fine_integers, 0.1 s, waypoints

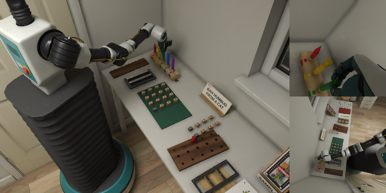R 683 -128 909, 2 -2 -100, 94 34 1, 9, tips 15 33 124, 24 57 125, 6 57 125, -11 43 56, -22 42 51. Base. Camera -318 -895 1850, 48 47 -74, 64 -76 -7
68342,-12827,90853,17881,25498,-139,903,1545,3299,12377,2414,5668,12489,610,5737,12537,-1054,4283,5618,-2177,4157,5095,0,0,0

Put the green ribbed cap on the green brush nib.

68321,-12885,90961,17907,25534,-11,0,1436,3316,12373,2412,5548,12483,607,5734,12640,-998,4218,5599,-2051,3977,5246,52,-11,3
